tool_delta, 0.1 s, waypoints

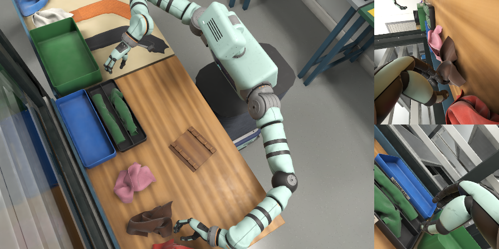R -204 977 667, -25 94 -23, -70 -34 -63, 42, tips 13 12 105, 18 67 105, 4 66 106. L 67 1074 53, -69 63 -35, 56 17 -81, 18, tips 13 -26 104, 18 -55 105, 4 -58 105. Base. Camera 1938, 8 91 40, 100 -8 0

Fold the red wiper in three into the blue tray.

R500500500501501500499t500501500i500500500m500499500 L500500509501499501503t500503501i500497500m500502500 B500499500
